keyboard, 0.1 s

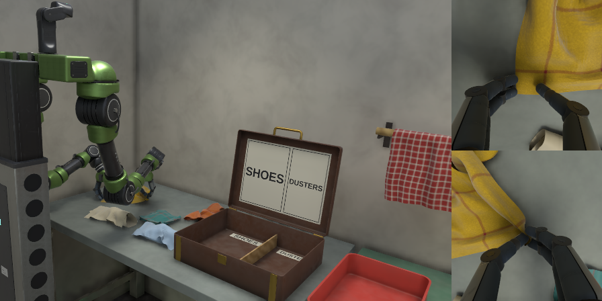R -366 698 1897, 9 97 23, 98 -5 -19, 0, tips 0 -6 147, 12 6 148, -12 7 147. L -585 730 1915, 2 100 3, 97 -1 -25, 29, tips 0 24 146, 12 -22 146, -12 -22 146. Base. Camera 1532, 1 23 97, 100 -5 0

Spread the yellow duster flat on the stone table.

-
